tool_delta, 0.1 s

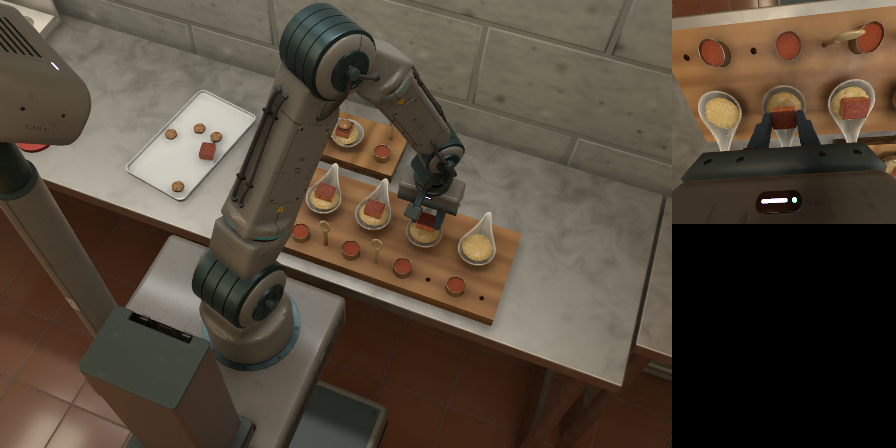R 156 1191 758, 1 100 0, -93 1 38, 34. Base. Camera 1279, -1 85 53, 100 1 0

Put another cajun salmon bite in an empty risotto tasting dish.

R500500509500500501498 B500500500
